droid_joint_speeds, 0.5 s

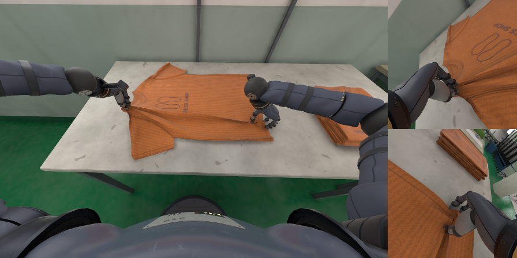R joints 83 48 -94 105 -117 112 -33, 499 -309 16, 1 2 -100, -3 -100 -2, 54, tips 14 14 124, 21 72 126, 4 95 125, -13 71 122, -28 66 109. L joints -45 127 27 114 65 -37 69, 542 301 77, 0 0 -100, -100 2 0, 0, tips 16 -34 125, 22 -49 125, 5 -49 126, -12 -46 121, -27 -87 110. Torso joints 592. Base. Head 0 55. Camera 121 0 492, 57 0 -82, 0 -100 0

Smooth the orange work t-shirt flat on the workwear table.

[0.00, -0.03, 0.00, 0.00, 0.01, 0.01, 0.02, 0.59, 0.000, 0.013, 0.000, 0.000, -0.016, 0.000, 0.000, 0.000, 0.000, 0.001, -0.019, 0.000, 0.000, -0.018, 0.000, 0.00, 0.00, 0.00, 0.00, 0.00, 0.00, 0.00, 1.00, 0.000, 0.000, 0.000, 0.000, 0.000, 0.000, 0.000, 0.000, 0.000, 0.000, 0.000, 0.000, 0.000, 0.000, 0.000, 0.000, 0.000, 0.000, 0.000, 0.00, 0.00]
